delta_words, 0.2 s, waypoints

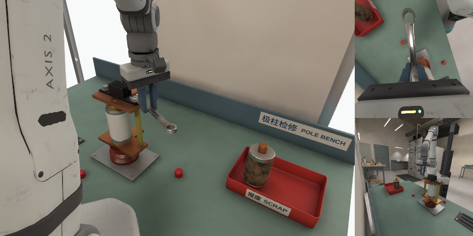R -74 333 545, 2 100 0, -84 1 -54, 18. Base. Camera 594, 0 56 83, 100 0 0

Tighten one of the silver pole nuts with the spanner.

R left 6 up 1 near 3 tipnear 1 tipleft 1 close 18 B500500500
